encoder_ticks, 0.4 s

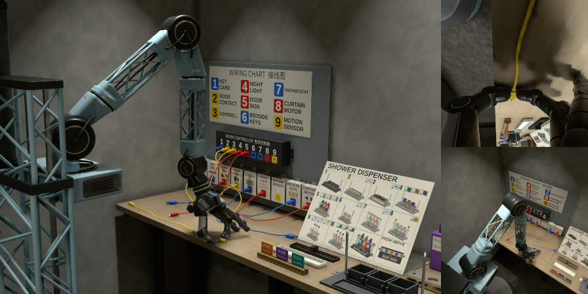R joints 20 44 -2 137 51 -25 -73, 472 -271 7, 10 -41 -91, 99 4 10, 9, tips 0 -19 157, 30 116 164, 0 13 160, -30 107 170. Torso joints 511. Base. Camera -885 -1632 700, 69 70 -18, 71 -70 0
2280,2549,2026,3605,2624,1768,1214,9,0,-19,157,30,116,164,0,13,160,-30,107,170,511,0,0,2048

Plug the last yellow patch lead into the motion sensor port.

2190,2504,1941,3574,2766,1857,1090,0,0,-4,149,30,102,173,0,-10,145,-30,97,175,510,0,0,2048
